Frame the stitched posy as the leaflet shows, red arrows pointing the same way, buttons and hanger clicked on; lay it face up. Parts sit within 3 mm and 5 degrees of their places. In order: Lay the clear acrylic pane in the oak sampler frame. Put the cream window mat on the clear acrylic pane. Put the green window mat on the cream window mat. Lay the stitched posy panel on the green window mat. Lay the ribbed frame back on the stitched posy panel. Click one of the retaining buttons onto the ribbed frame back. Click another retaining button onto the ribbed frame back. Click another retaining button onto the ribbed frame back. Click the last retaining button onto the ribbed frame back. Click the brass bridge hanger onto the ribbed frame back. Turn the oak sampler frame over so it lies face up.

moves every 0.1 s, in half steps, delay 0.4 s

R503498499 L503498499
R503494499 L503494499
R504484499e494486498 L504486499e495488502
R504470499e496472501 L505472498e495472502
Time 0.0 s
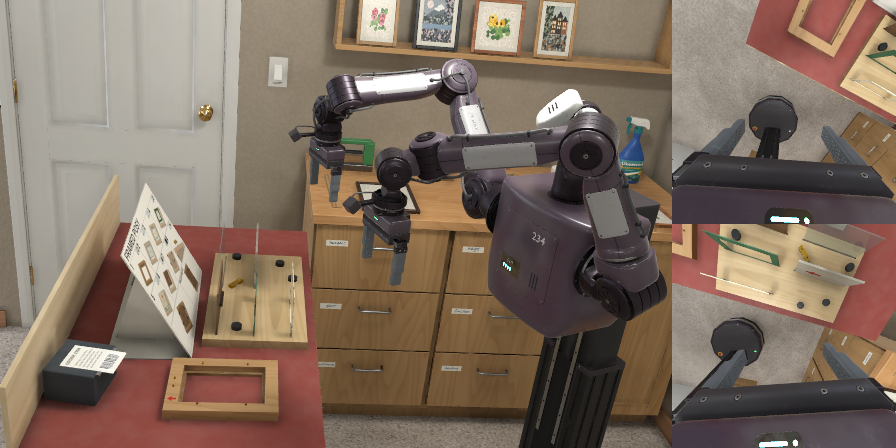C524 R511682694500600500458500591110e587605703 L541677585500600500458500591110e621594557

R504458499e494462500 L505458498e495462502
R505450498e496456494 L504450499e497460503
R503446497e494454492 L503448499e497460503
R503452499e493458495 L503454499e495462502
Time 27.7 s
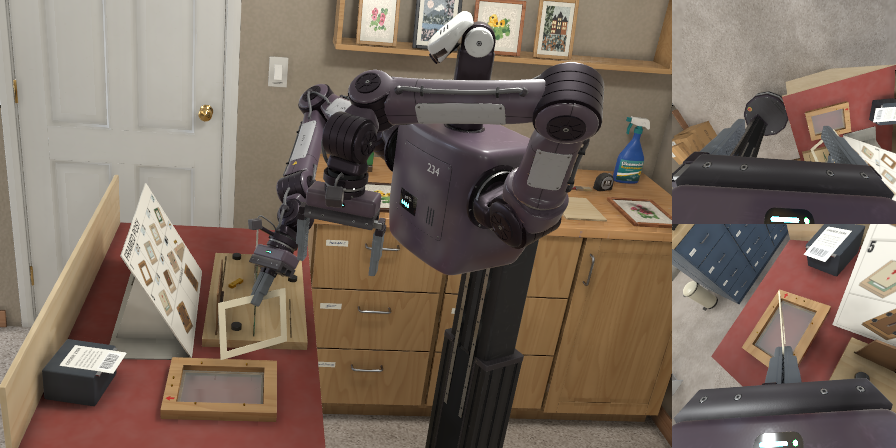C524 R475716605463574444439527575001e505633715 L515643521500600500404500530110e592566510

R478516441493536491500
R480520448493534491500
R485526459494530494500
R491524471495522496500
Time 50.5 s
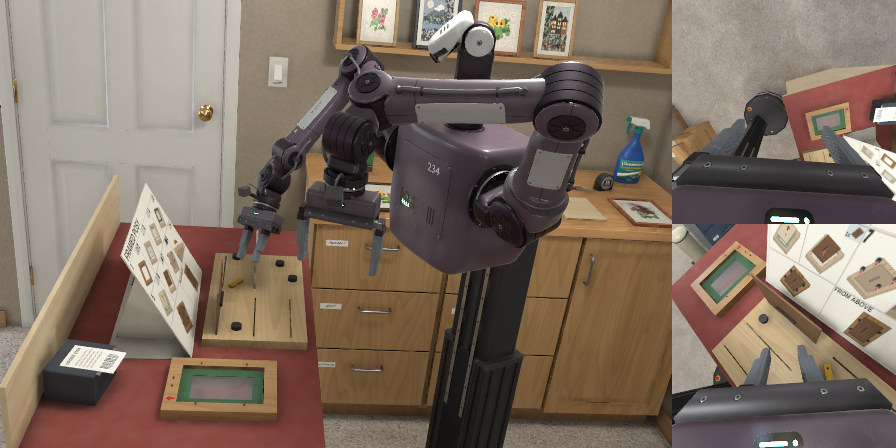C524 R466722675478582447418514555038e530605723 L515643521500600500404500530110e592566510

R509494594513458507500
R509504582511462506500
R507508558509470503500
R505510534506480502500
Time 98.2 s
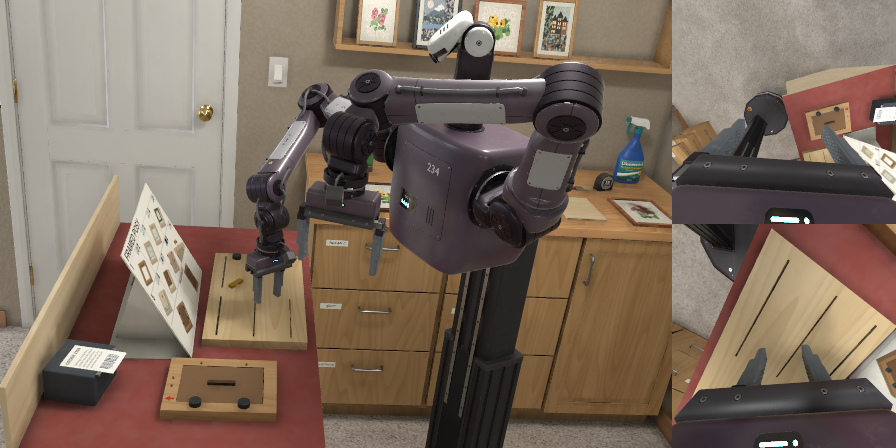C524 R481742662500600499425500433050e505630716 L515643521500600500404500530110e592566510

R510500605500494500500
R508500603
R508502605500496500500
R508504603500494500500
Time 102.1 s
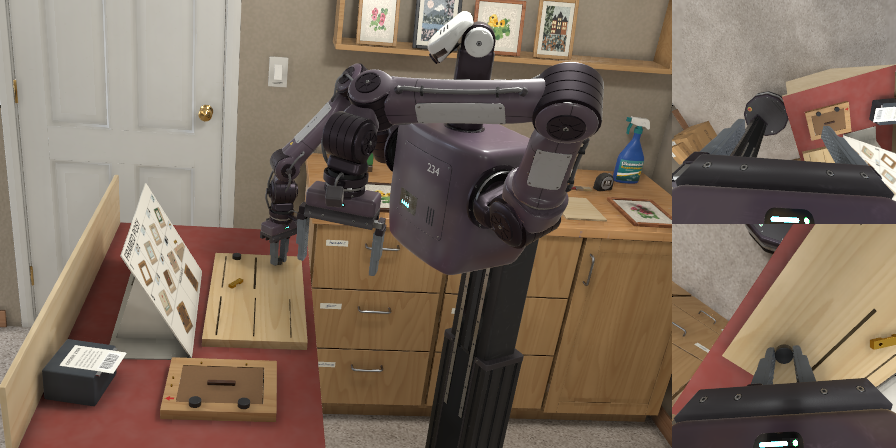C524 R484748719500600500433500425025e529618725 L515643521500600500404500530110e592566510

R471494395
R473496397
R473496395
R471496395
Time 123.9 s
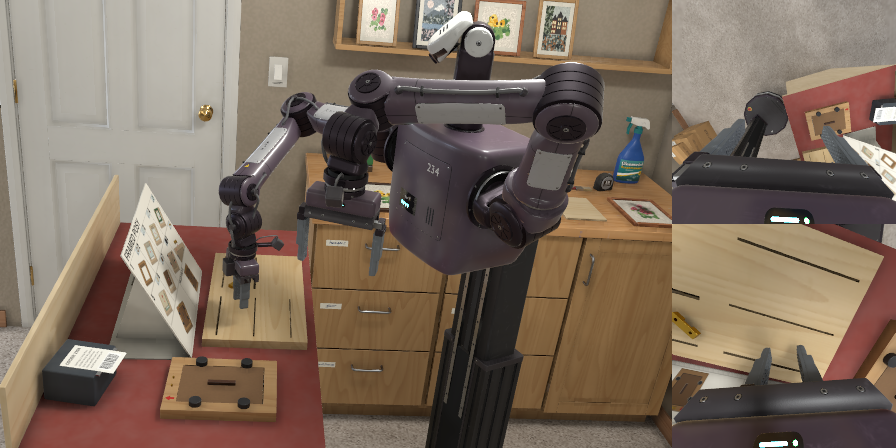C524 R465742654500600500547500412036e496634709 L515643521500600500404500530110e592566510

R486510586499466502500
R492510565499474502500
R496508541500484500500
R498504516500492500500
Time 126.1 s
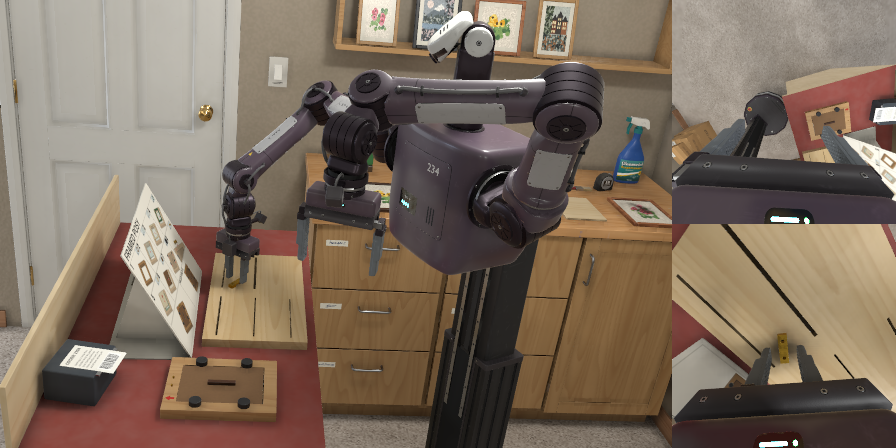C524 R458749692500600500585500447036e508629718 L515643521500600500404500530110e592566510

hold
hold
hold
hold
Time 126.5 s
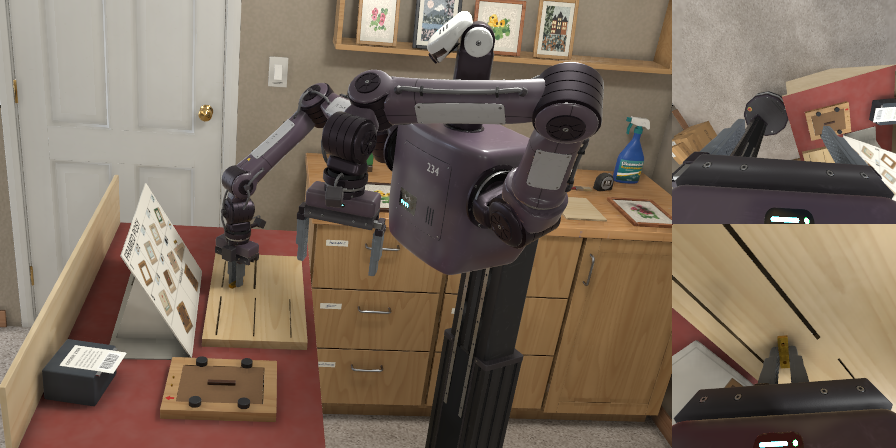C524 R458752692500600500585500448014e506631717 L515643521500600500404500530110e592566510

R501488496
R501474490
R498458470
R492448444
R487452421
R485462404
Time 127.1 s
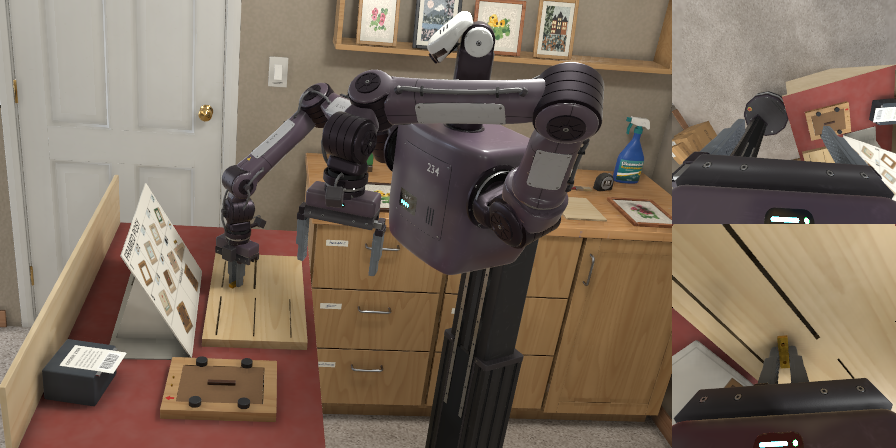C524 R458751691500600500585500448014e506630717 L515643521500600500404500530110e592566510

R482472396e447516464
R480476393e441512456
R480480393500498500500
R484484395500494500500
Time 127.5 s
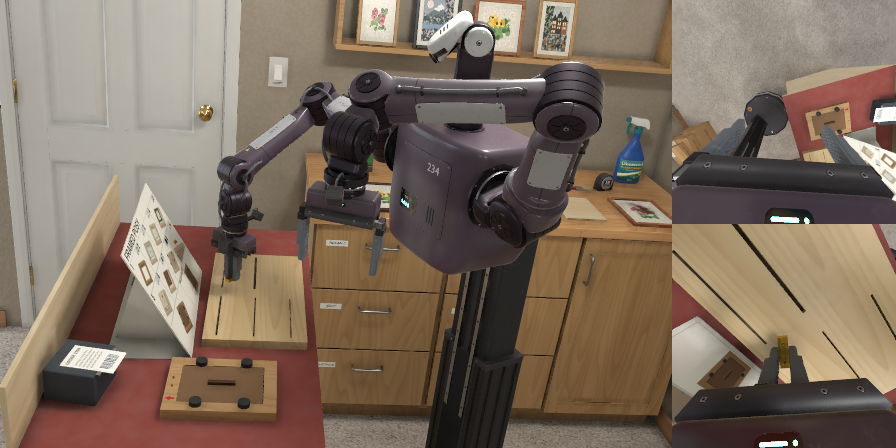C524 R456742680500600500585500448014e506630716 L515643521500600500404500530110e592566510

R484488395500490500500
R483490392500486500500
R481492392499480502500
R481494392499476502500
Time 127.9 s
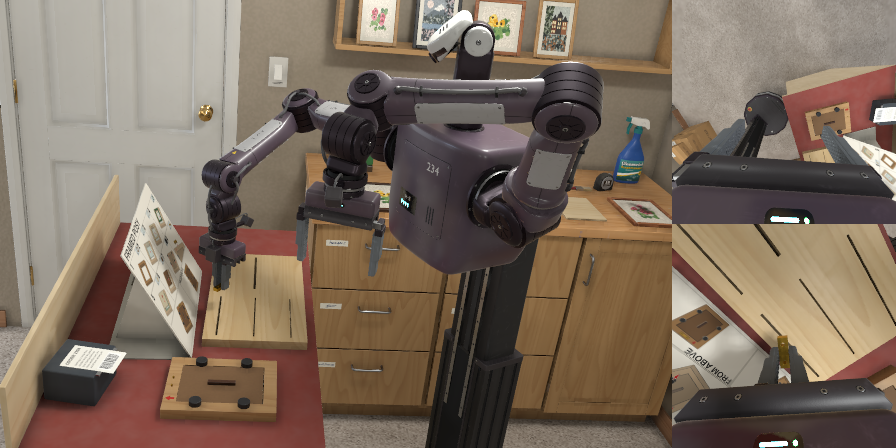C524 R451737657500600500586500448014e494633707 L515644521500600500404500530110e592566510

R481498392500474500500
R483500392500472500500
R483504392499472502500
R482508394499474502500
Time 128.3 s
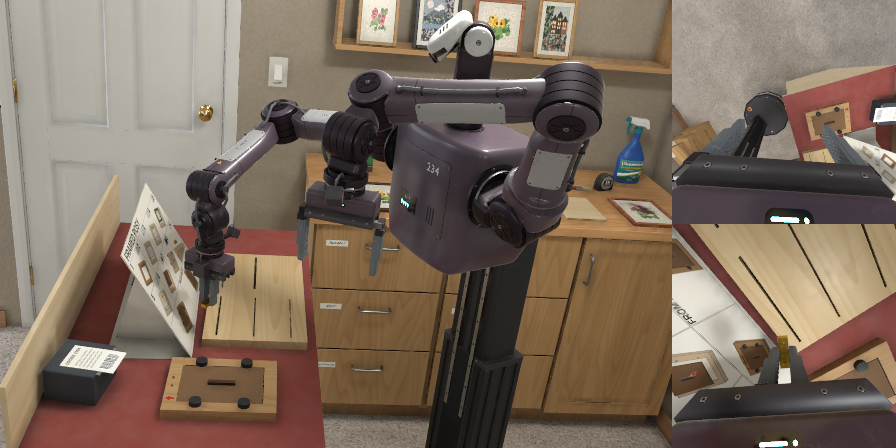C524 R447735634500600500591500458014e482637692 L515643521500600500404500530110e592565510

R482514396500474500500
R483522398500474500500
R485536410499476502500
R488544426499478502500
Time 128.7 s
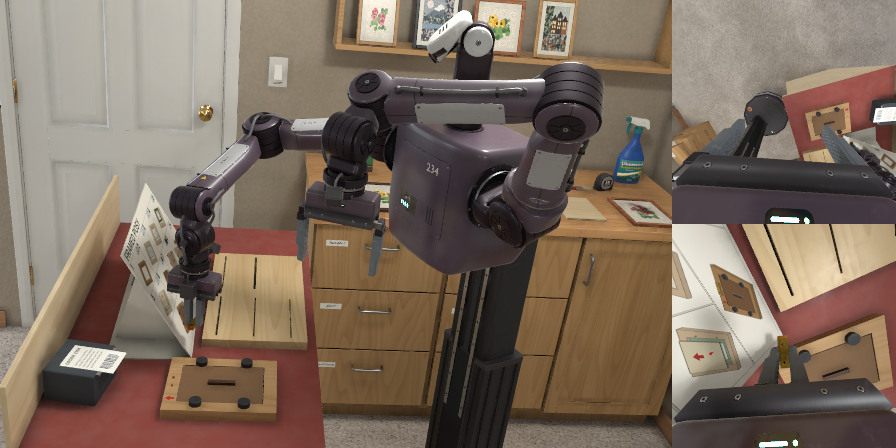C524 R442735610500600500597500477014e474640671 L515643521500600500404500530110e592565510

R492538451499482502500
R496528475497488501500
R500516494
hold
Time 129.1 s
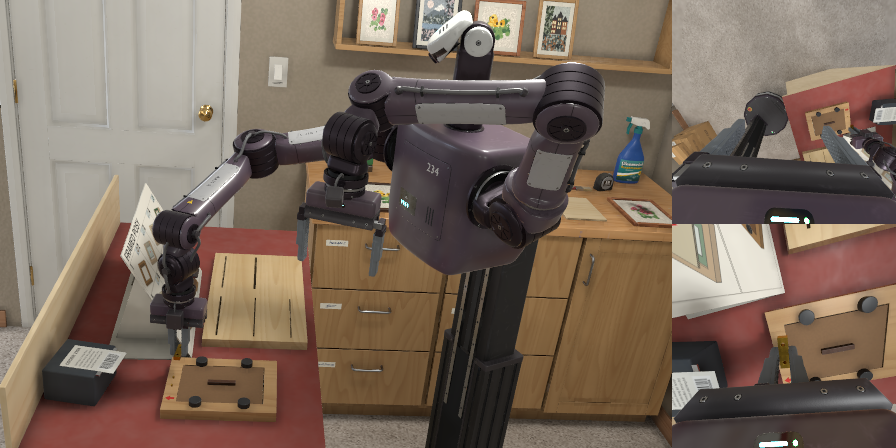C524 R438741588500600501600500497014e472643647 L515643521500600500404500530110e592565510

hold
hold
hold
hold
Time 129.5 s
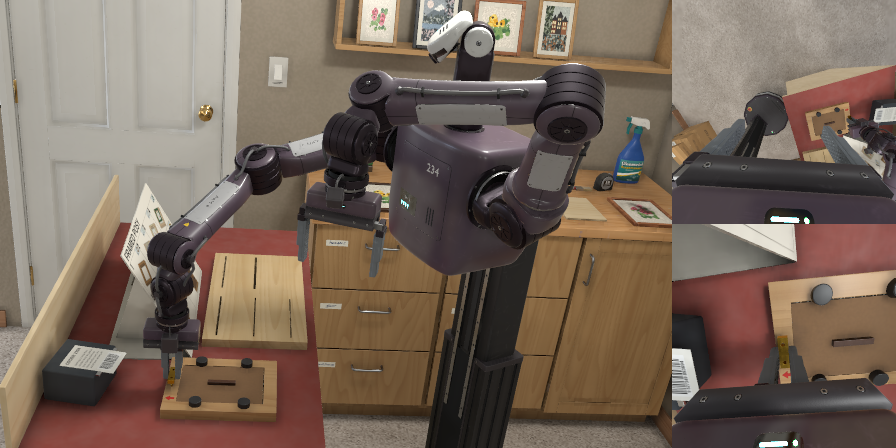C524 R437748580500600500600500506014e474647636 L515644521500600500404500530110e592565510

hold
R503498503
hold
hold
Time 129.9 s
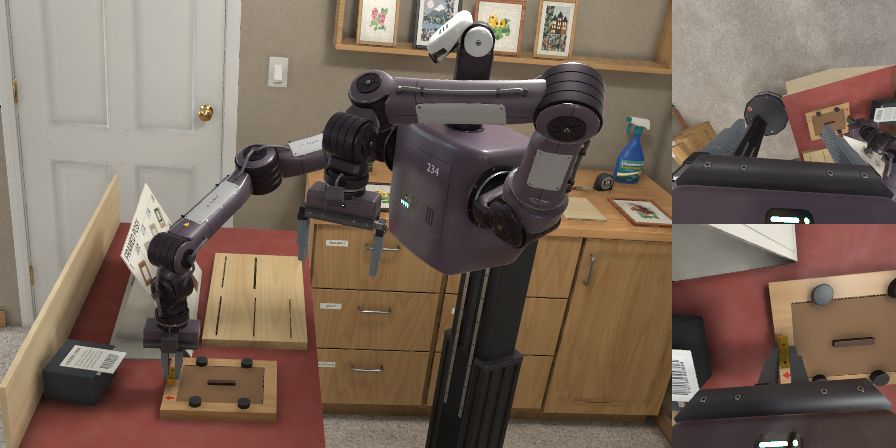C524 R437748580500600500600500506014e474647636 L515643521500600500404500530110e592565510

R503498503
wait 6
R503500503
R504504501
R504508501
R504510501
R504508501
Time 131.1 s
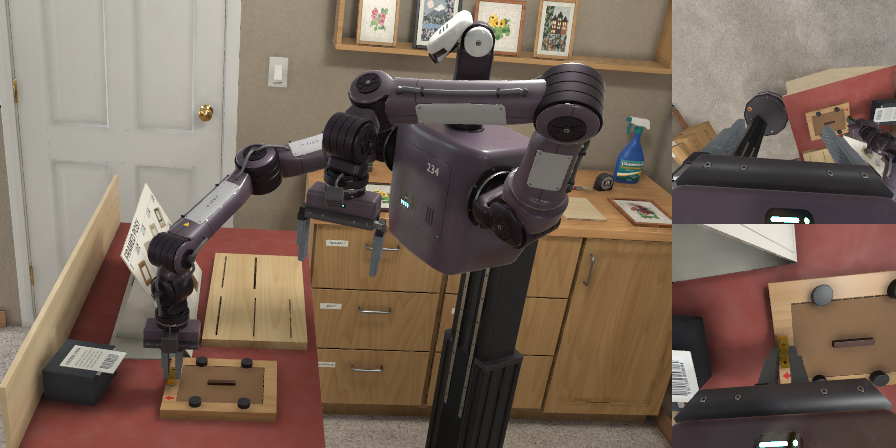C524 R437748580500600500600500506014e474647637 L515643521500600500404500530110e592565510

R504504501
hold
hold
hold
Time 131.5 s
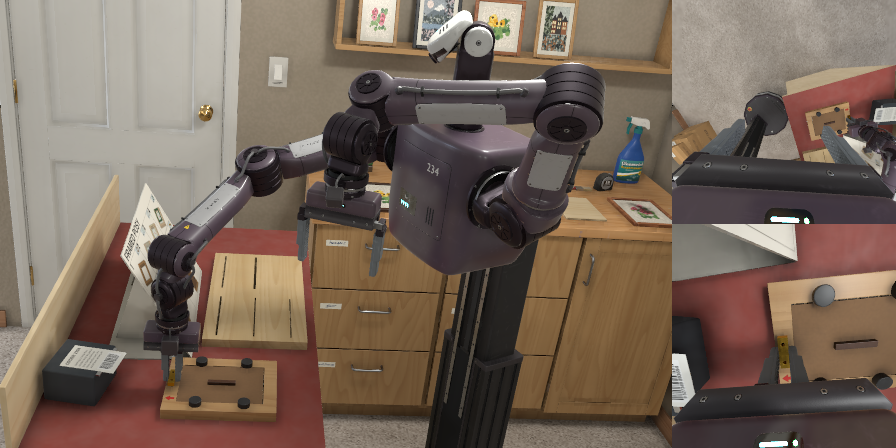C524 R437750580500600500600500506014e475648636 L515643521500600500404500530110e592565510

R503506503
R503512503
R503516503
R503520503
hold
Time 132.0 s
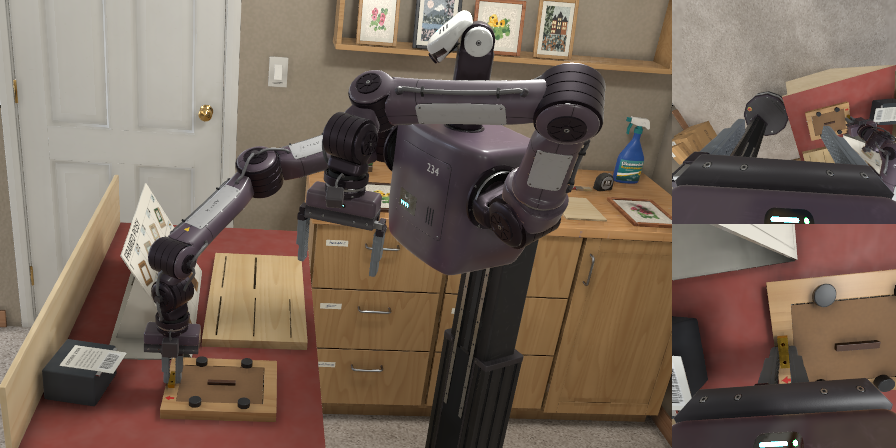C524 R437751580500600500600500506014e475648636 L515643521500600500404500530110e592565510

R503518503501498498517
R503510503
R503500503
R504496501
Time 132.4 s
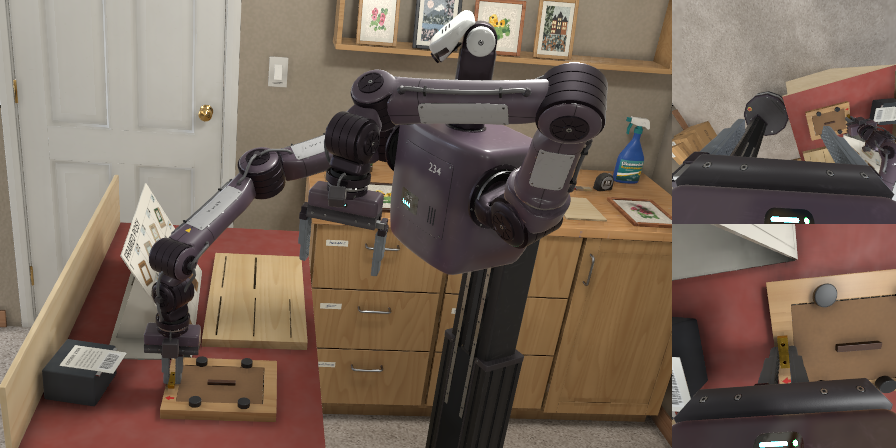C524 R437751580500600500600500506014e476649634 L516643521500600500404500530110e592565510

R501494503499500502500
hold
R505494504
hold
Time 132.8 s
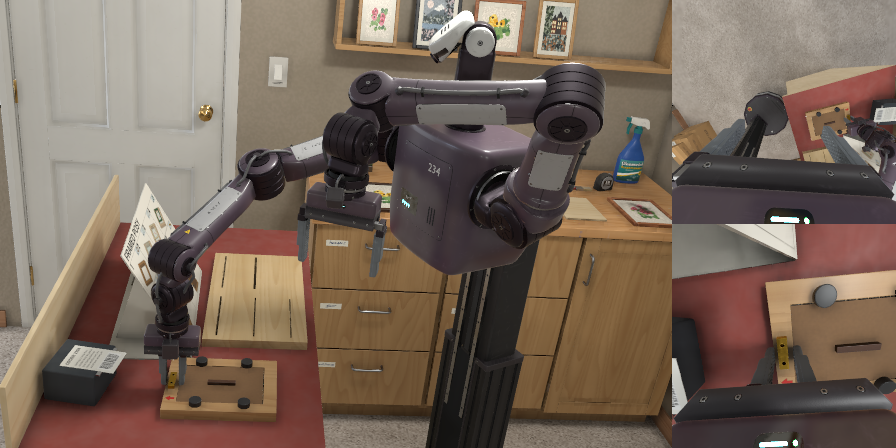C524 R437752580501600500600499506031e476649634 L515644521500600500404500530110e592566510

hold
hold
hold
R504490501500502500500
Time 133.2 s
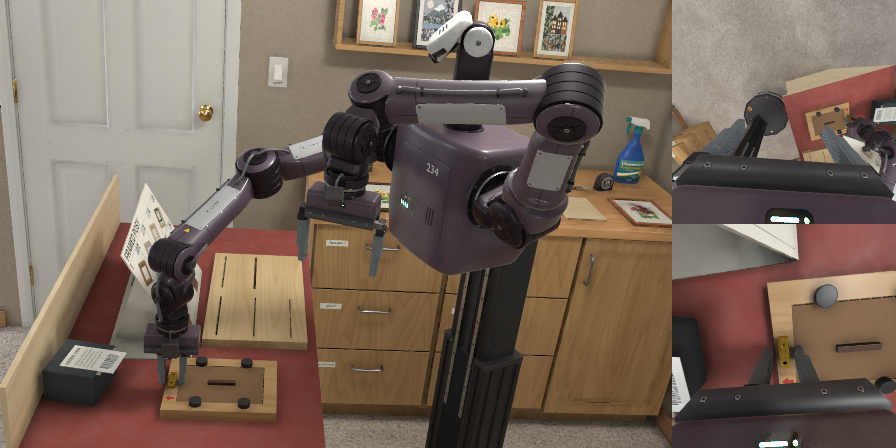C524 R437751580500600500600500506031e475648636 L515643521500600500404500530110e592565510

R506480502500508500506
R509472503500520500500
R516470503500530500500
R522472504500540500500
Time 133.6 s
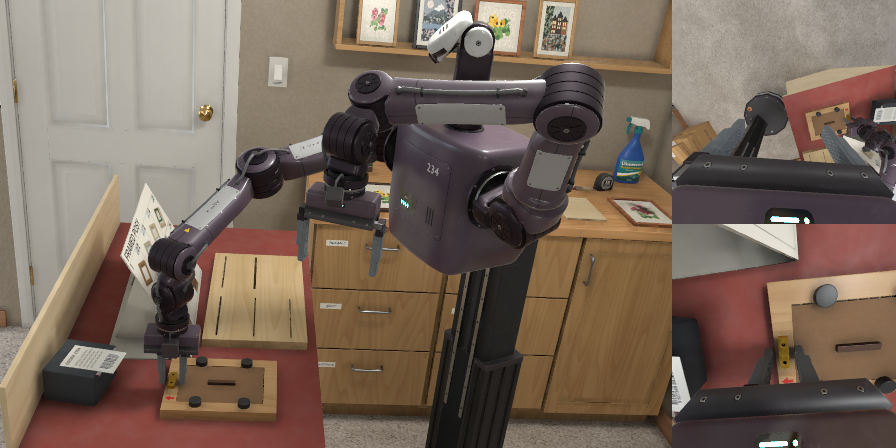C524 R437751580500600500600500506031e475648635 L515644521500600500404500530110e592565510

R528478504500548500500
R533484503500550500500
R535488504500552500500
R535490504500552500500
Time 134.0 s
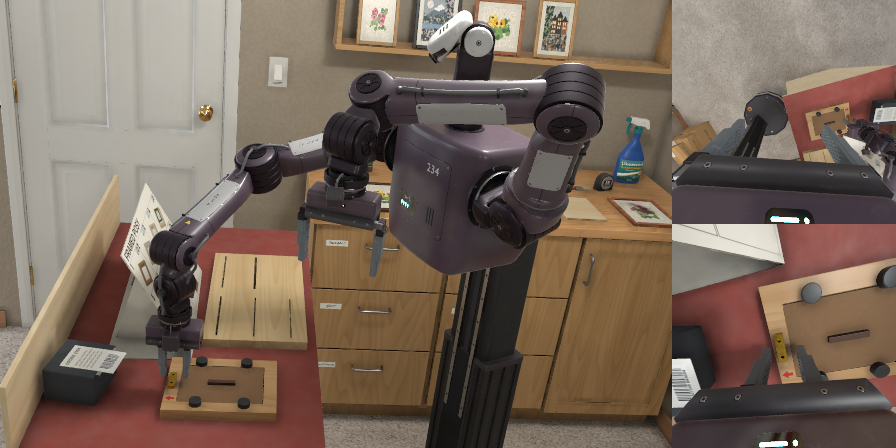C524 R438747581500600500600500496036e474647639 L515643521500600500404500530110e592565510

R535492504500550500500e500506511
R535494502500550500500e499500508
R535494504500552500500e498494506
R537496504500552500500e500500506
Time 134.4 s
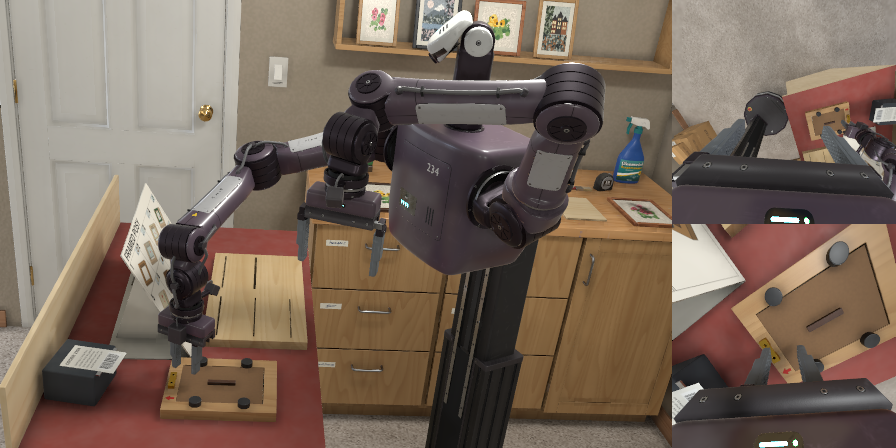C524 R444743581500600500592500461037e473648645 L515643521500600500404500530110e592565510

R537498504500550500500e500500506
R535500504501550498500e500498506
R533502503500552500500e498494499
R531508502500550500500e499496497
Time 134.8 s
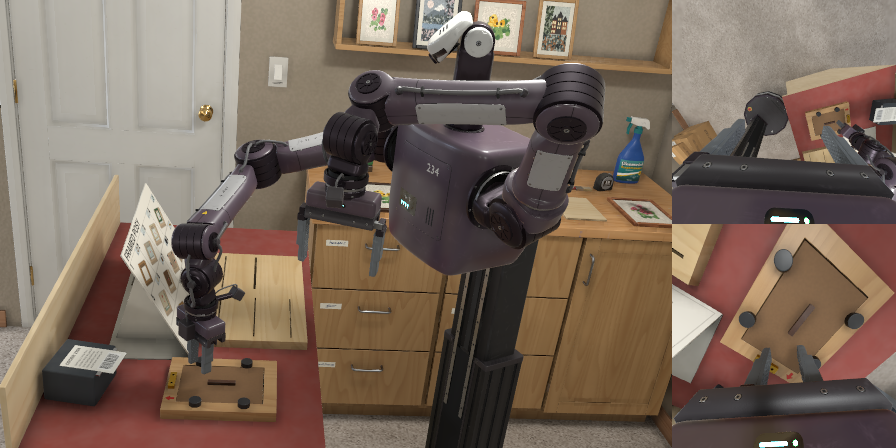C524 R451741581499600500570500429037e473648648 L515644521500600500404500530110e592565510

R527512503500544500500e503508499
R518510502500534500500e504514499
R512508502500522500500e503508497
R506504502
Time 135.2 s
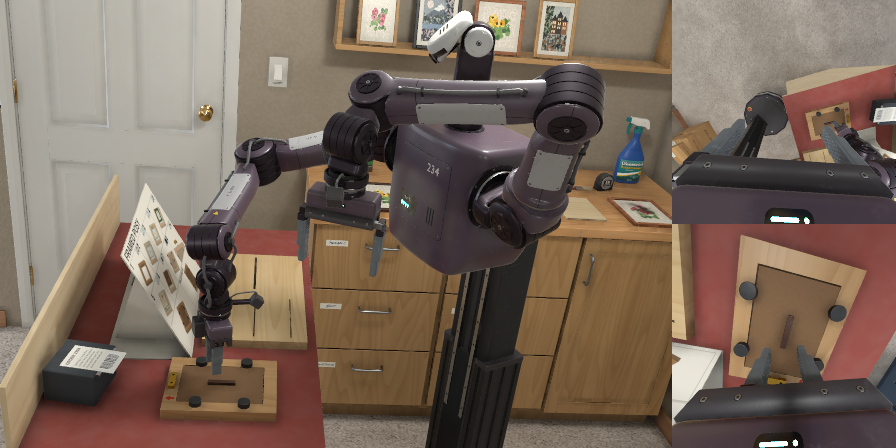C524 R459742582500600500533500406037e473647650 L515643521500600500404500530110e592566510

R502500501500502500500
hold
hold
R502506501
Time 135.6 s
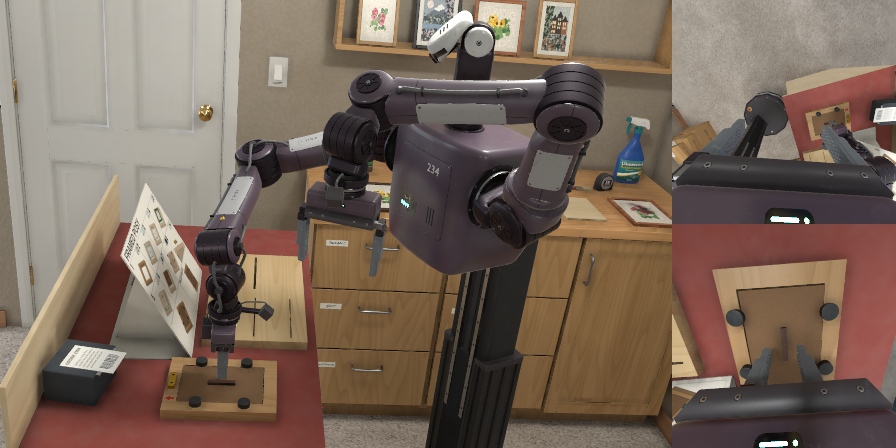C524 R463744582500600500508500400037e473649651 L515643521500600500404500530110e592565510

R499516502
R499528502498500499500
R500532500498500499464
R501526503
R500514500
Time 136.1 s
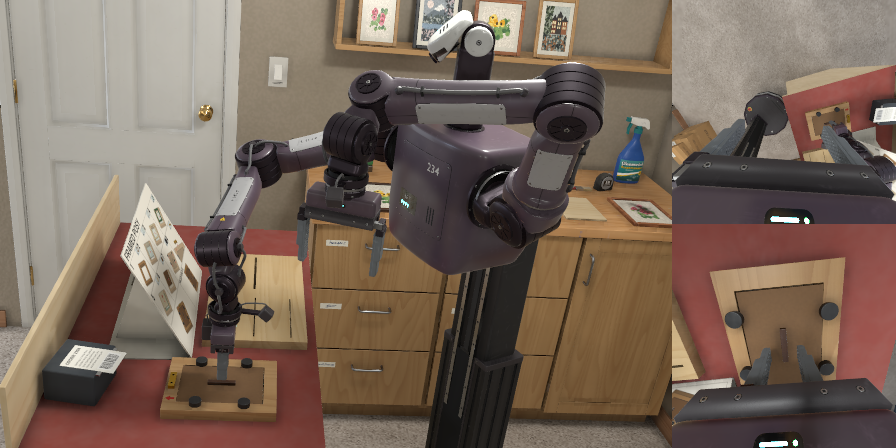C524 R463745582500600500506500400037e473649650 L515643521500600500404500530110e592565510

hold
hold
hold
hold
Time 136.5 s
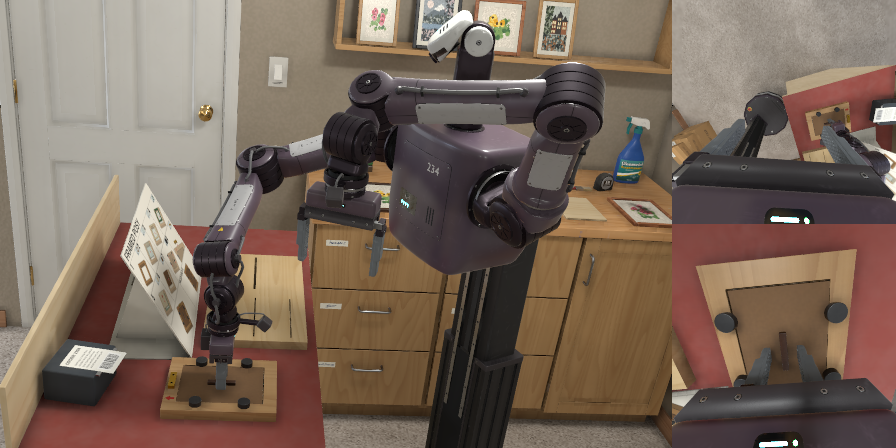C524 R463751582500600500506500400037e474652649 L515643521500600500404500530110e592565510

hold
hold
R504488501497500501500
R504474501494500500500
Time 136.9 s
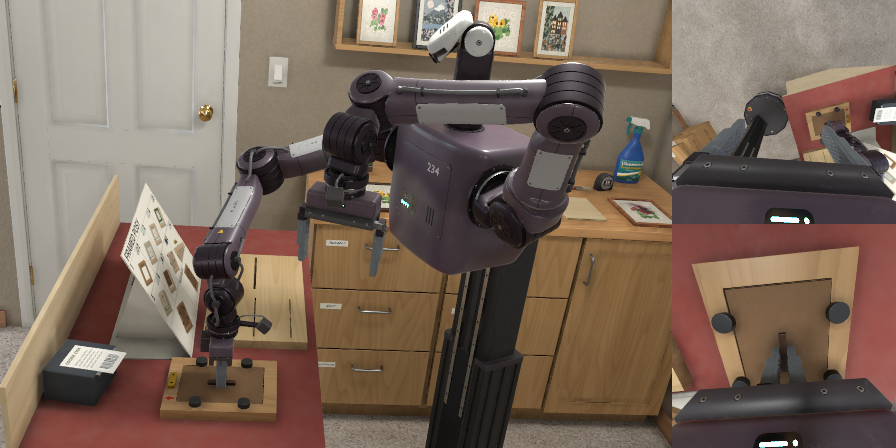C524 R463752582500600500506500400009e474652649 L515643521500600500404500530110e592565510

R500458500484500498500
R501448498473500499500
R503444497466500499500
R505450493465500498500
R502460488463500497500
